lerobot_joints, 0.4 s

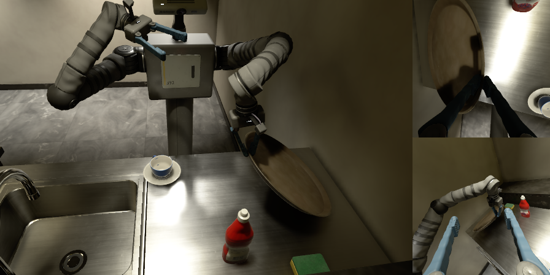R joints 83 36 -20 140 -134 103 28, 384 -53 484, 61 77 -21, 72 -64 -25, 106. L joints 119 18 -117 69 -103 113 3, 624 171 212, 1 18 -98, -5 -98 -18, 4. Camera 1244 -113 772, -77 17 -61, 18 98 5
{"right_j1.pos": 82.7, "right_j2.pos": 35.6, "right_j3.pos": -19.9, "right_j4.pos": 139.7, "right_j5.pos": -133.7, "right_j6.pos": 102.7, "right_j7.pos": 28.1, "right_grip.pos": 85, "left_j1.pos": 119.2, "left_j2.pos": 18.5, "left_j3.pos": -117.2, "left_j4.pos": 69.1, "left_j5.pos": -103.3, "left_j6.pos": 112.5, "left_j7.pos": 3.2, "left_grip.pos": 3}

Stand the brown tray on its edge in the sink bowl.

{"right_j1.pos": 87.1, "right_j2.pos": 33.2, "right_j3.pos": -24.9, "right_j4.pos": 136.0, "right_j5.pos": -144.6, "right_j6.pos": 108.2, "right_j7.pos": 44.3, "right_grip.pos": 76, "left_j1.pos": 123.0, "left_j2.pos": 24.1, "left_j3.pos": -110.8, "left_j4.pos": 59.5, "left_j5.pos": -93.7, "left_j6.pos": 118.0, "left_j7.pos": -9.3, "left_grip.pos": 0}
